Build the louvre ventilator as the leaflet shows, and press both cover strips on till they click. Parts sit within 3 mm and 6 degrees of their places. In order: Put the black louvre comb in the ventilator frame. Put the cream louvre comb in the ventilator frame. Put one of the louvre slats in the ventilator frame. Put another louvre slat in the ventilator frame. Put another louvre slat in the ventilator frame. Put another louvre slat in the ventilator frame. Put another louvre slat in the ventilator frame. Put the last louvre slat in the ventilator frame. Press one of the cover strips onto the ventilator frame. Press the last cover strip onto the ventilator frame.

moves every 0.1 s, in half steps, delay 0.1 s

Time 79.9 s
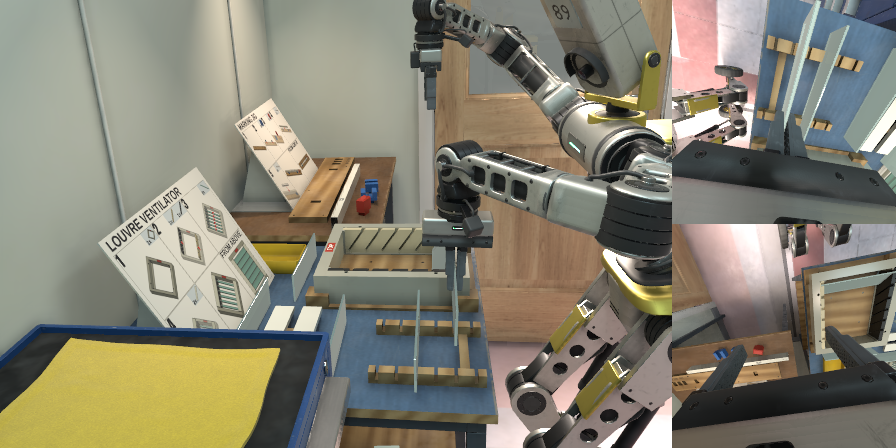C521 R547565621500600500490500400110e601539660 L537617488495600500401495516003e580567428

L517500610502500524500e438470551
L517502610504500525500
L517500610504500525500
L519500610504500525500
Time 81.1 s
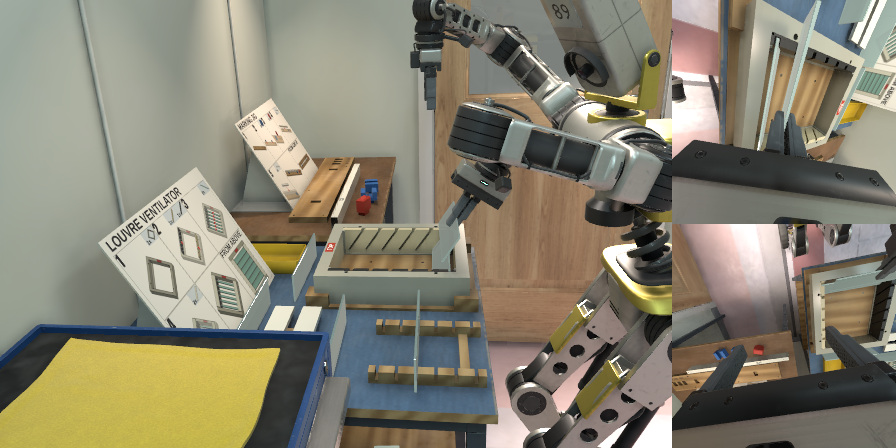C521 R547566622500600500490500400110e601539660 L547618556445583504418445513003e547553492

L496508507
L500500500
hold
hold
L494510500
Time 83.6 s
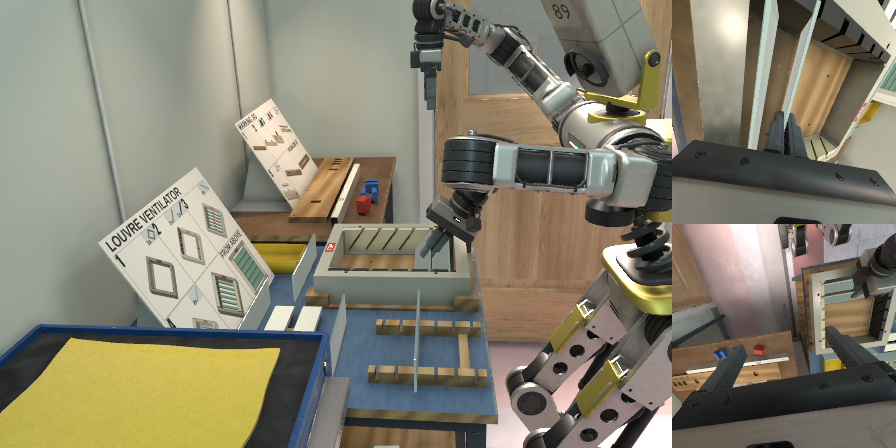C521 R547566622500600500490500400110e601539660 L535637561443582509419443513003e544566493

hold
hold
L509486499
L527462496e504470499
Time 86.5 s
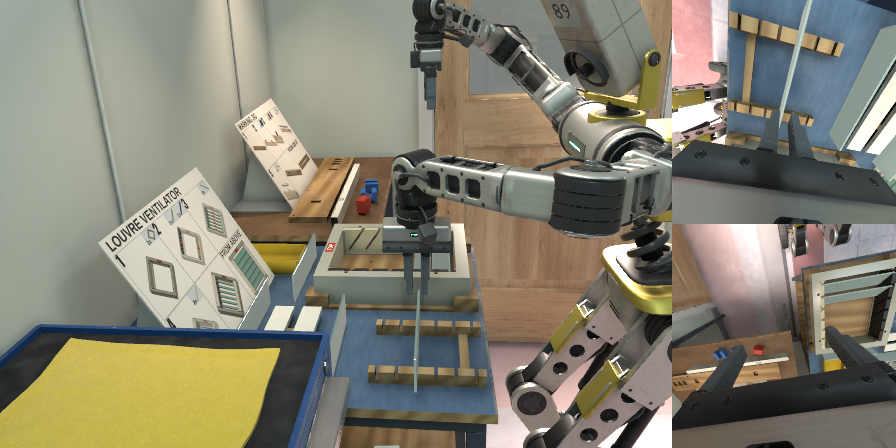C521 R547565621500600500490500400110e601539660 L521624490500600500401500515014e569565436

L498548480
L499544496
L500538500
L500522500
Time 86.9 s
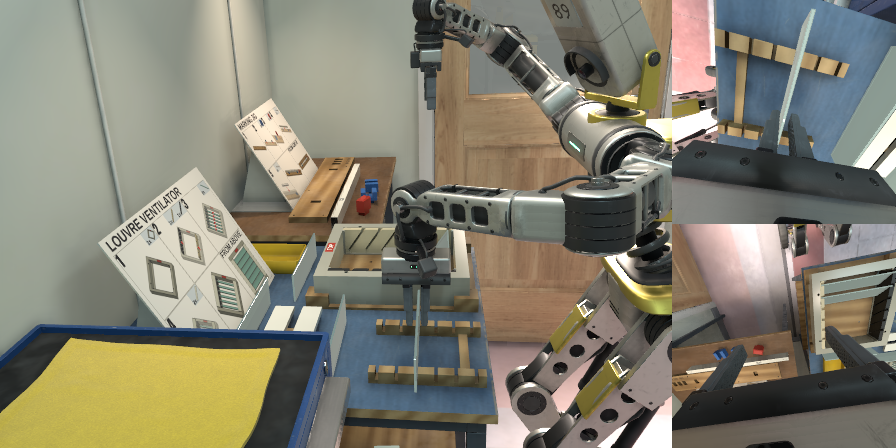C521 R547566622500600500490500400110e601539660 L521634484500600500401500515014e571570433

hold
hold
L500498500500500500486
hold
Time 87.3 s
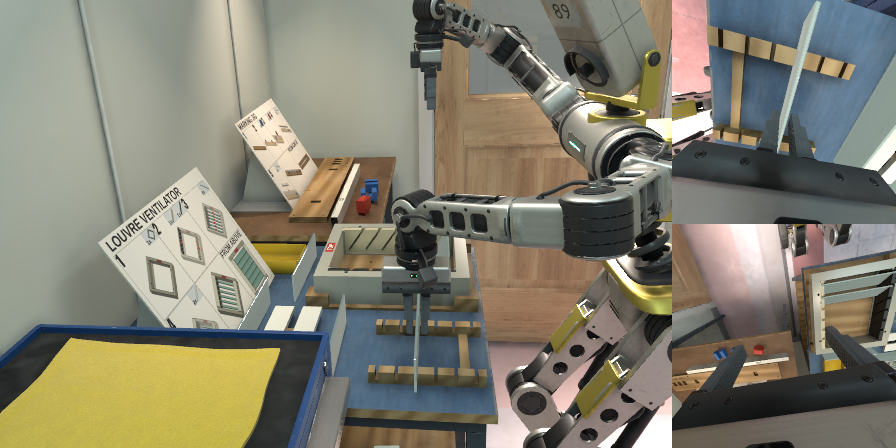C521 R547566622500600500490500400110e601539660 L521637484500600500401500515014e571571433

hold
hold
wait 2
L499466502
L499430502
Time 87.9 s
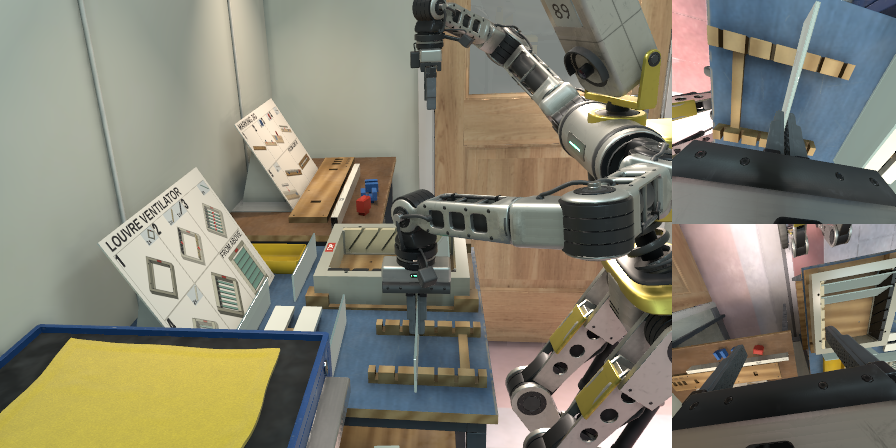C521 R547566622500600500490500400110e601539660 L521637484500600500401500515003e571571433

L503406510499500502500e503464503
L507406523500500506500
L514436558502500513500
L522472590502500520500
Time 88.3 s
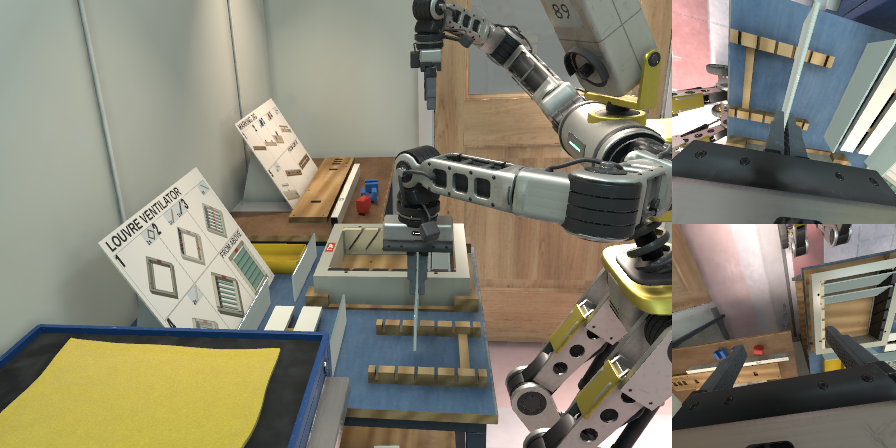C521 R547566622500600500490500400110e601539660 L521618488496600500401496515003e572564434

L525494606502500524500
L526500610502500524500e460480543
L526502608502500524500e455472556
L526500608502500524500
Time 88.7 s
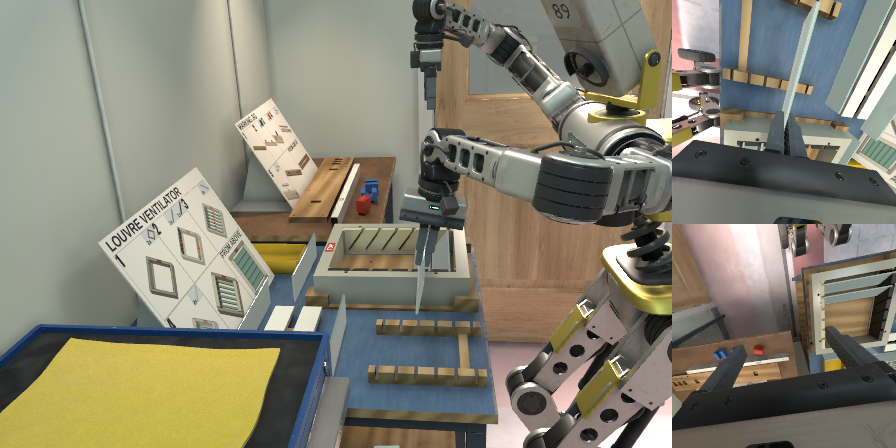C521 R547565622500600500490500400110e601539660 L527616510479598501403479515003e565561441

L526500608504500525500
L526500608504500525500
L526500608504500525500
L529500607502500524500e460478615
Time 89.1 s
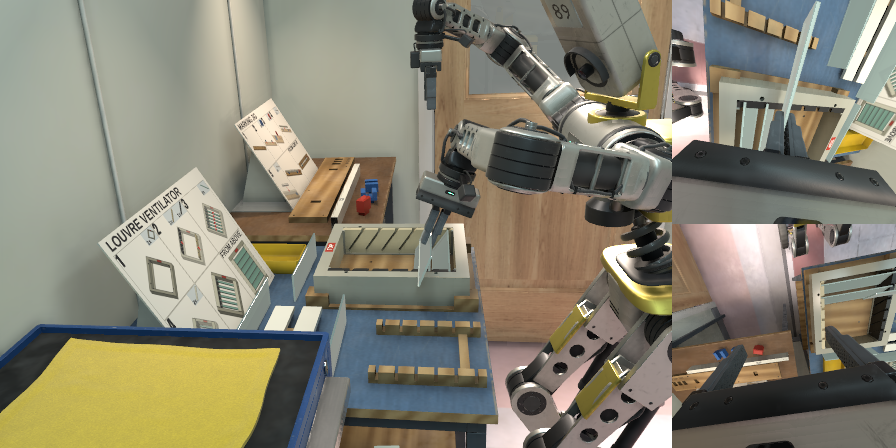C521 R547565621500600500490500400110e601539660 L532616534461592503409461514003e554556458

L527500607502500524500e470480625
L524502603502500524500e480486624
L508516581502500518500
L494526553502500511500
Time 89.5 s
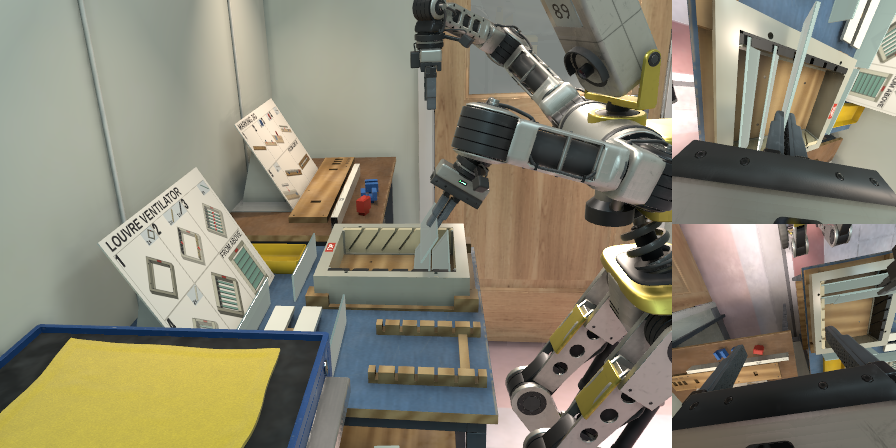C521 R547566622500600500490500400110e601539660 L538617556446584504417446514003e547552484

L492520525502500507500
L496508507501500503500
hold
hold
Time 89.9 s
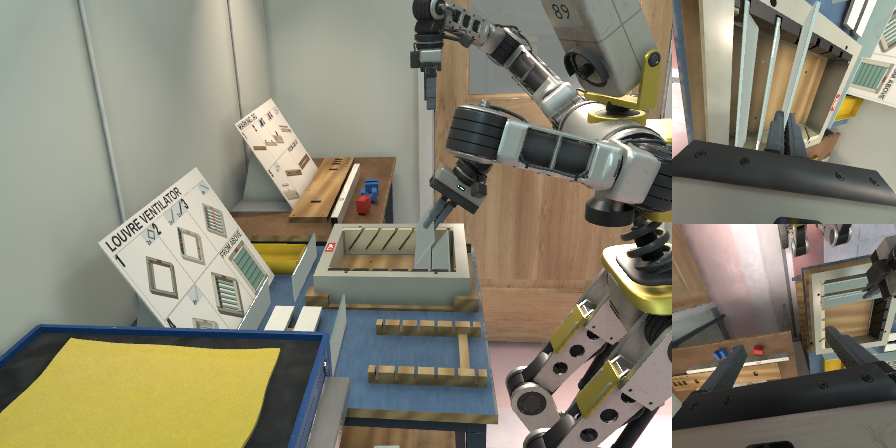C521 R547565622500600500490500400110e601539660 L536621561442582504419442513003e546554493

hold
L493510502
L487518502
L488516504
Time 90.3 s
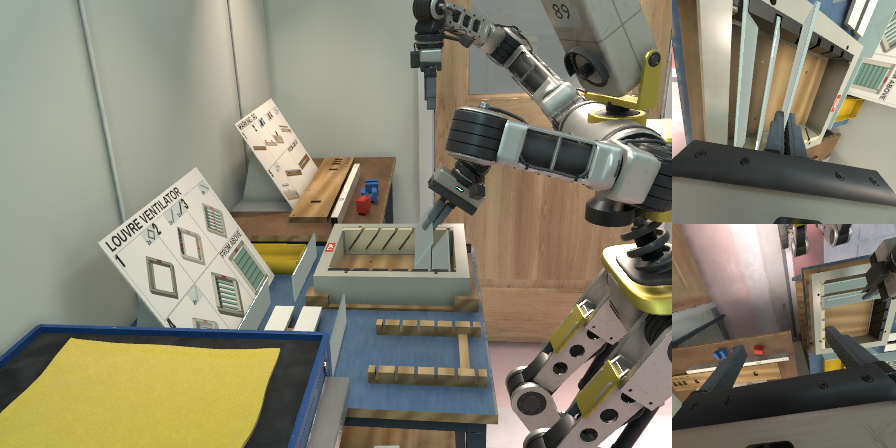C521 R547565622500600500490500400110e601539660 L535622561443582504419443513003e546555493

L496508507
L497506503504502499500
L494508500507504498500
L491512497506504500500
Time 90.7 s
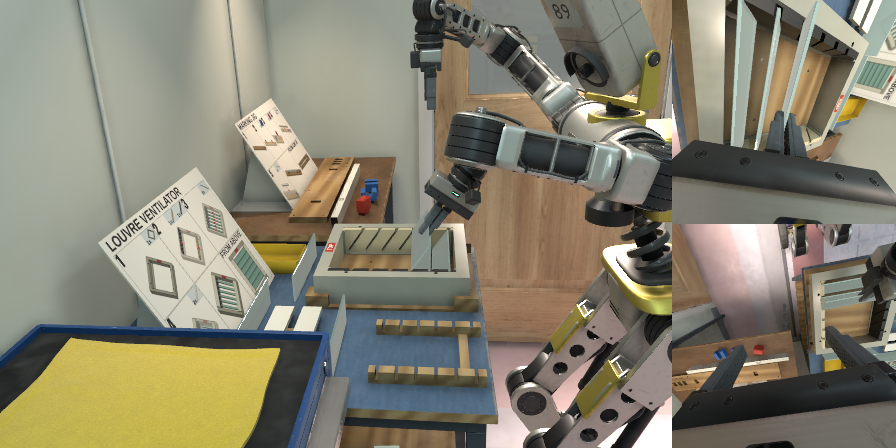C521 R547566622500600500490500400110e601539660 L534624562443582507419443512003e545557493

L490514499502502501500
L485522501
L478530503
L475534504
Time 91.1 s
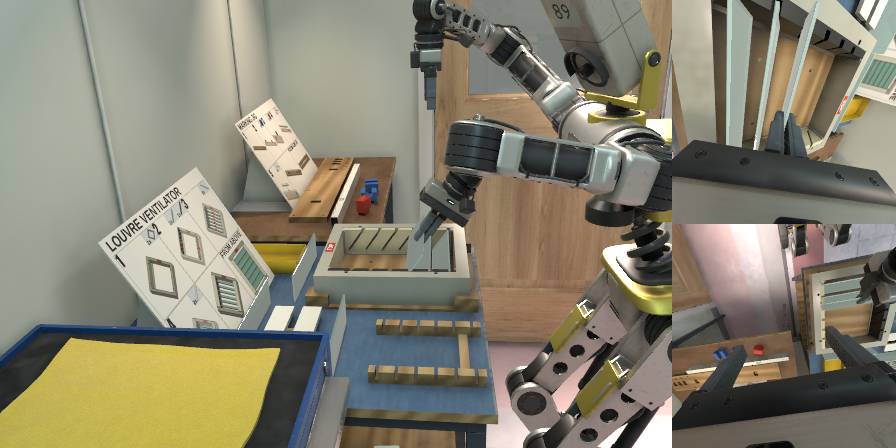C521 R547566622500600500490500400110e601539660 L531629562443582509419443513003e545560491

L477532505
L482528502
L485522501
L489516501
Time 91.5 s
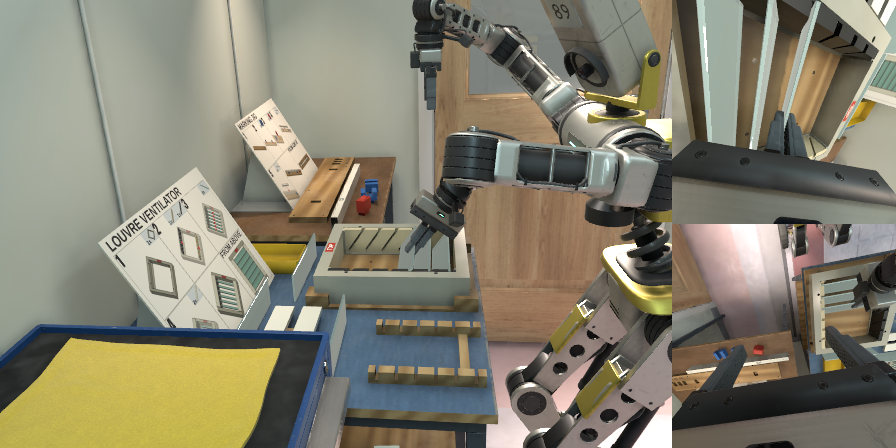C521 R547566622500600500490500400110e601539660 L526635563443582509419443513003e544564492

L493508502
hold
L500500500
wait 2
L500500500500500500515
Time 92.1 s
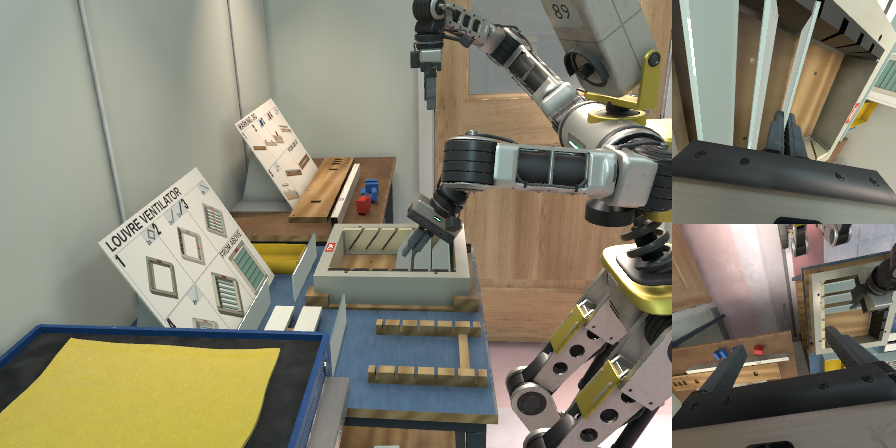C521 R547566622500600500490500400110e601539660 L525637563443582509419443513003e544566492

L500500500500500500509
hold
hold
L509488499e502484501
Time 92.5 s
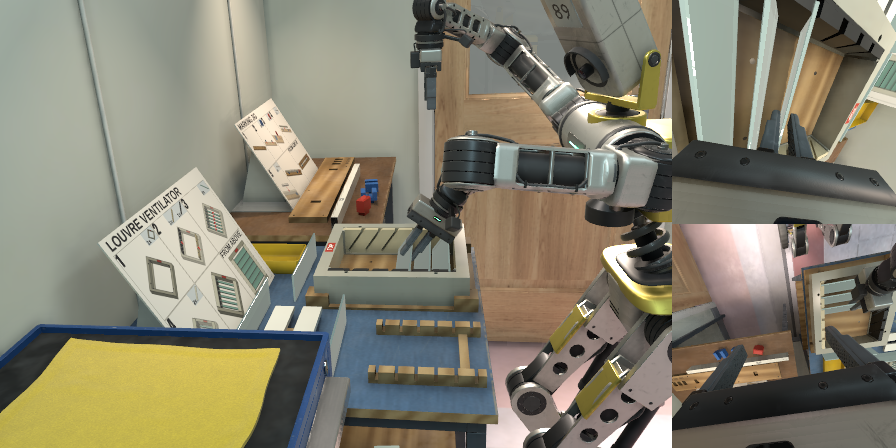C521 R547566622500600500490500400110e601539660 L525637563443582509419443513012e544566492

L527464496
L534442486499500497500
L527432469498500493500
L502444450498500489506
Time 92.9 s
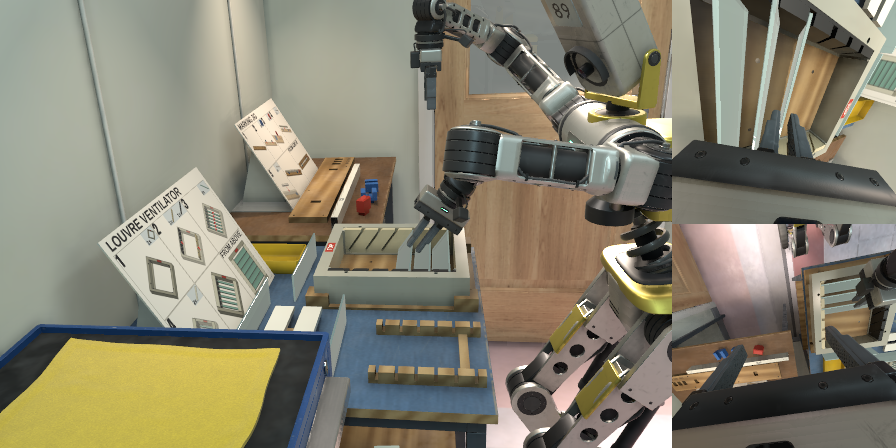C521 R547566622500600500490500400110e601539660 L529630562444582509419443513012e544561490

L468470432498500482500
L444490422497500478505
L437496419496498475500
L439498420495498477505
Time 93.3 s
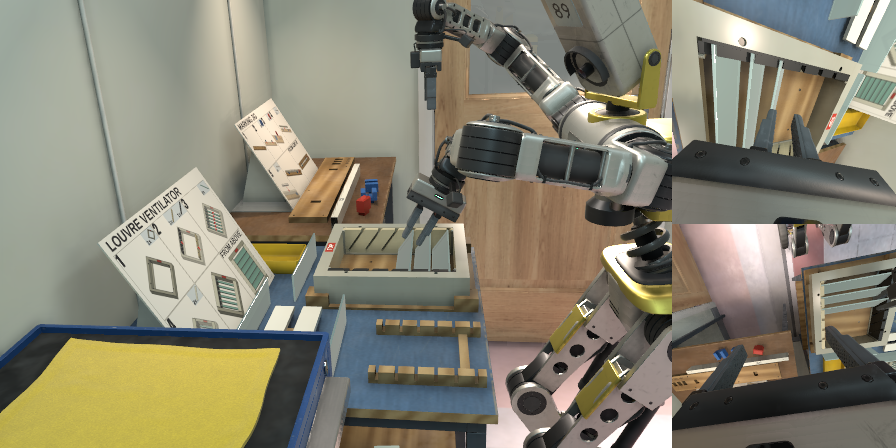C521 R547566622500600500490500400110e601539660 L524622548454589507413453514022e547557474

L438498422497500478500e520506443
L437496419497500478504
L437494419497500478500
L439496420495500477504
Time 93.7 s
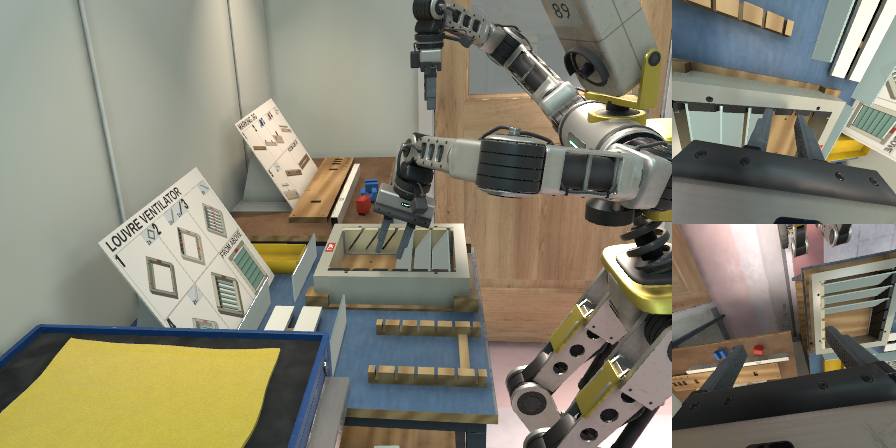C521 R547566622500600500490500400110e601539660 L511622531470595505406470514031e551559461

L439496420495500477500
L438496422495500477504
L438496422497500478500
L444496428496500482503
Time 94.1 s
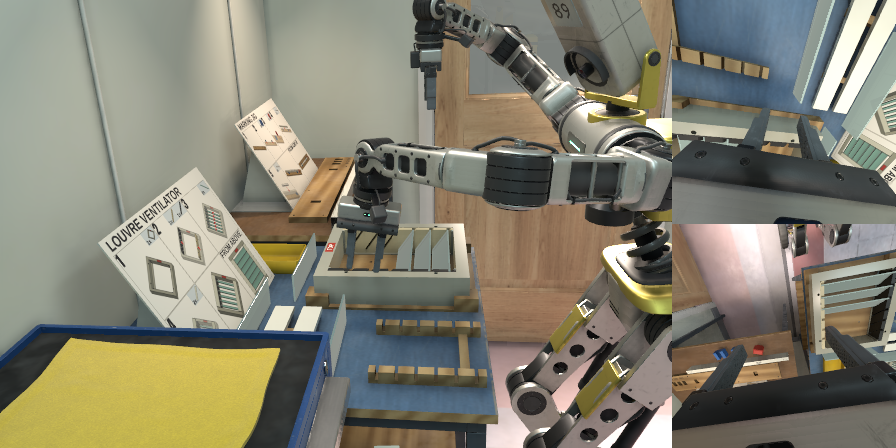C521 R547565622500600500490500400110e601539660 L498621514487599502402487515039e552562458

L453496439497500484500e489502526
L469496460498500489500
L485496482
hold
